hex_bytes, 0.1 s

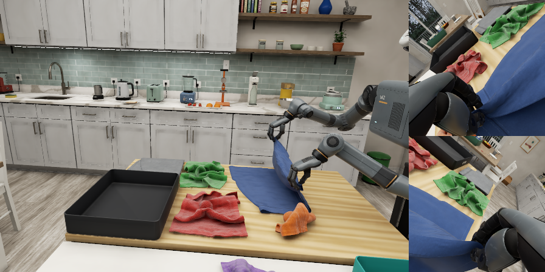R 420 408 1381, 1 100 0, -100 1 9, 0, tips 16 45 121, 25 59 124, 6 59 124, -13 54 121. L 410 479 967, 0 100 -2, 100 0 -9, 2, tips 18 -43 121, 25 -61 124, 6 -61 124, -13 -57 121. Base. Camera 1388, 1 28 96, 100 -3 0

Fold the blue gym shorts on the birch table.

80380E806800800800FFF80080080080080080080080080080080080080A80C804800800800FFF800800800800800800800800800800800800800800800
